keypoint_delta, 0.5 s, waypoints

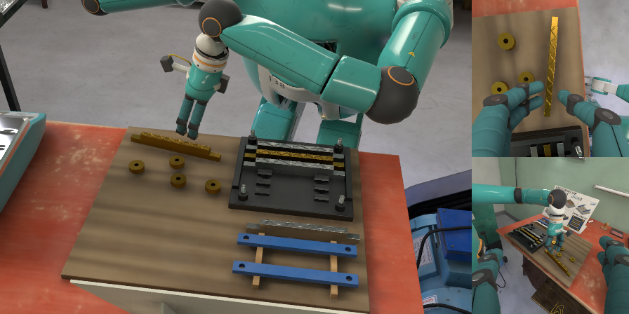R -127 408 1120, 42 32 -85, -83 -23 -50, 126, tips 0 -75 146, 12 74 147, -12 74 147. L -63 643 883, -22 97 8, 28 -1 96, 19, tips 0 19 145, 12 -17 147, -12 -17 147. Base. Camera 725, 2 63 78, 100 -3 0

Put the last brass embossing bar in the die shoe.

R500500500501500500501500500 L465507512507501502502501494t500500500i500500500m500500500 B500500500
